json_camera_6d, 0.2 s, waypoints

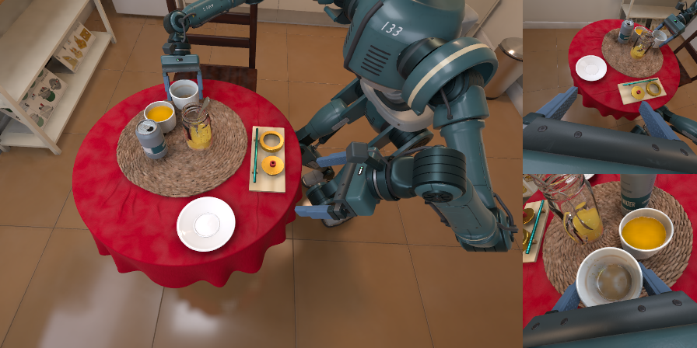R -243 -249 893, 4 95 32, -99 8 -11, 86. L 100 21 533, -68 10 73, 42 -76 50, 110. Base. Camera 706, 5 -52 -85
{"right": {"position": [-0.243, -0.249, 0.893], "rotation": [0.130, 0.311, -0.942, -0.991, 0.082, -0.110], "gripper": 0.086}, "left": {"position": [0.100, 0.021, 0.533], "rotation": [-0.601, -0.646, -0.471, 0.424, -0.757, 0.497], "gripper": 0.110}, "base": [0.000, 0.000, 0.000]}

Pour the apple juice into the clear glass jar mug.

{"right": {"position": [-0.243, -0.243, 0.904], "rotation": [0.134, 0.303, -0.944, -0.990, 0.091, -0.111], "gripper": 0.074}, "left": {"position": [0.100, 0.021, 0.533], "rotation": [-0.601, -0.646, -0.471, 0.424, -0.757, 0.497], "gripper": 0.110}, "base": [0.000, 0.000, -0.001]}
